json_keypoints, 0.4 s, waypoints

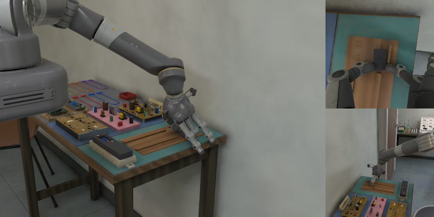R 692 167 11, 35 16 -92, 10 -99 -14, 27, tips 0 -26 158, 30 125 157, 0 24 160, -30 122 159. Base. Camera -115 -719 521, 59 74 -33, 78 -62 1
{"arm": {"points": [649.9, 147.1, 121.5, 689.8, 189.8, 14.1, 694.5, 143.8, 7.7], "thumb": [0.0, -25.6, 158.1], "index": [30.3, 125.0, 156.6], "middle": [0.0, 24.3, 159.6], "ring": [-30.3, 122.4, 159.1]}, "base": [0.0, 0.0, 0.000]}

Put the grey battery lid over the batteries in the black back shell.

{"arm": {"points": [649.5, 147.7, 119.1, 690.0, 183.7, 10.8, 693.3, 152.5, 6.3], "thumb": [0.0, -24.0, 156.3], "index": [30.3, 116.0, 164.0], "middle": [0.0, 19.9, 158.2], "ring": [-30.3, 114.5, 165.7]}, "base": [0.1, 0.0, 0.000]}
